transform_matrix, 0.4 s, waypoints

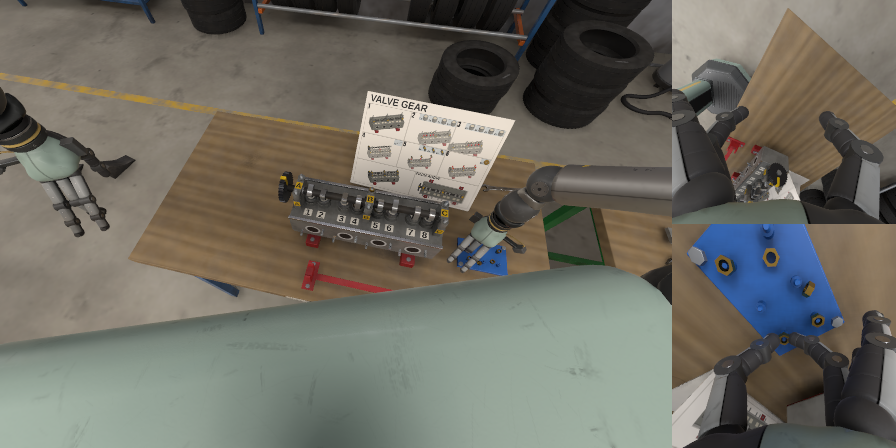R 358 -465 31, 0 1 -100, -65 76 1, 9, tips 0 -14 145, 23 90 139, 0 12 146, -23 90 139. L 490 451 315, 0 1 -100, 99 16 0, 83, tips 0 52 145, 23 -102 130, 0 -49 146, -23 -102 129. Base. Camera 116 -8 781, 44 -6 -90, -13 -99 0
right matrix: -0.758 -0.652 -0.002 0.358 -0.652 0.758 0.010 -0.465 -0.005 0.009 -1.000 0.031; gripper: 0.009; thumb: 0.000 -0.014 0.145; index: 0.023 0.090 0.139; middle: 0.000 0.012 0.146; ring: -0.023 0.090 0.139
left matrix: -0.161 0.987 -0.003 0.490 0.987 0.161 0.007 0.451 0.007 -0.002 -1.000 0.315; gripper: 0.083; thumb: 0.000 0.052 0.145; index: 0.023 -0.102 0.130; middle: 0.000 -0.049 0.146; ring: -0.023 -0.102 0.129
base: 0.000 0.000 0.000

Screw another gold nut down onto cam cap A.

right matrix: -0.758 -0.652 -0.002 0.358 -0.652 0.758 0.010 -0.464 -0.005 0.009 -1.000 0.050; gripper: 0.000; thumb: 0.000 -0.008 0.143; index: 0.023 0.084 0.143; middle: 0.000 0.003 0.143; ring: -0.023 0.088 0.141
left matrix: -0.161 0.987 -0.003 0.490 0.987 0.161 0.006 0.451 0.006 -0.002 -1.000 0.315; gripper: 0.084; ring: -0.023 -0.102 0.130
